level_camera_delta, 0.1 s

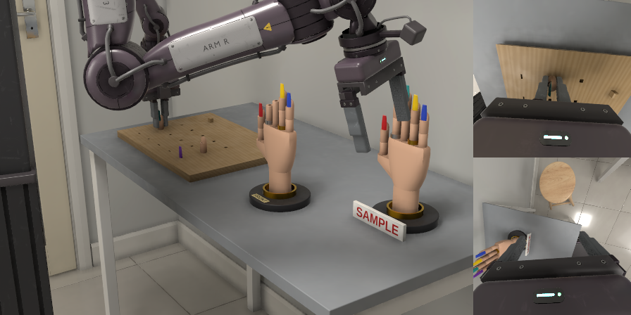R 213 321 1010, 25 97 -1, -65 16 -74, 110. L -224 559 1856, 0 100 0, 85 0 53, 16. Base. Camera 1346, -1 34 94, 100 2 0

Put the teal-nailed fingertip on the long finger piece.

R500500500 L500490500500500500484 B500500500
